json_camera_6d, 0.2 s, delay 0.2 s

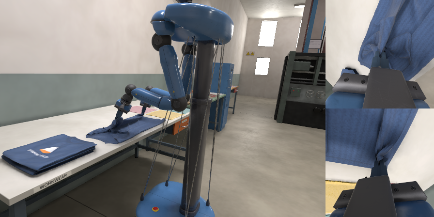R -178 42 1795, -29 90 32, -95 -25 -17, 2. L -302 63 1344, -46 80 39, 86 51 -3, 4. Base. Camera 1266, 7 -98 -20
{"right": {"position": [-0.178, 0.042, 1.795], "rotation": [0.073, 0.350, -0.934, -0.954, -0.249, -0.168], "gripper": 0.002}, "left": {"position": [-0.302, 0.063, 1.344], "rotation": [0.220, -0.319, 0.922, 0.859, 0.512, -0.028], "gripper": 0.004}, "base": [0.000, 0.000, 0.000]}

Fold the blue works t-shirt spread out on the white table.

{"right": {"position": [-0.193, 0.023, 1.799], "rotation": [-0.075, 0.286, -0.955, -0.966, -0.260, -0.002], "gripper": 0.000}, "left": {"position": [-0.345, 0.009, 1.361], "rotation": [0.344, -0.240, 0.908, 0.812, 0.561, -0.159], "gripper": 0.006}, "base": [0.000, 0.000, 0.000]}
